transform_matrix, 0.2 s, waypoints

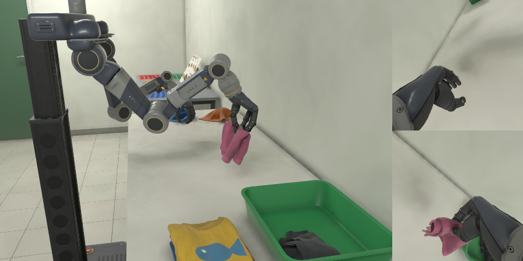R 571 -306 1023, -13 0 -99, 99 6 -13, 6, tips 8 27 123, 21 47 124, 5 50 127, -13 49 123, -28 49 109. L 455 289 891, 0 0 -100, -78 63 0, 32, tips 15 -23 125, 21 -70 125, 4 -70 125, -13 -70 121, -27 -73 109. Base. Camera 222 -1361 1377, 17 94 -31, 98 -18 -1
right matrix: -0.062 0.989 -0.131 0.571 0.998 0.062 0.000 -0.306 0.008 -0.131 -0.991 1.023; gripper: 0.006; thumb: 0.008 0.027 0.123; index: 0.021 0.047 0.124; middle: 0.005 0.050 0.127; ring: -0.013 0.049 0.123; little: -0.028 0.049 0.109
left matrix: -0.629 -0.778 -0.002 0.455 -0.778 0.629 0.000 0.289 0.002 0.002 -1.000 0.891; gripper: 0.032; thumb: 0.015 -0.023 0.125; index: 0.021 -0.070 0.125; middle: 0.004 -0.070 0.125; ring: -0.013 -0.070 0.121; little: -0.027 -0.073 0.109
base: 0.000 0.000 0.000

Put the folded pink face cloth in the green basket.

right matrix: -0.001 0.992 -0.129 0.578 1.000 0.001 0.000 -0.321 0.000 -0.129 -0.992 1.025; gripper: 0.000; thumb: 0.018 0.055 0.114; index: 0.019 0.034 0.118; middle: 0.005 0.040 0.122; ring: -0.012 0.047 0.122
left matrix: -0.626 -0.780 0.002 0.455 -0.780 0.626 -0.003 0.289 0.001 -0.004 -1.000 0.891; thumb: 0.015 -0.022 0.125; middle: 0.004 -0.071 0.125; ring: -0.013 -0.070 0.122
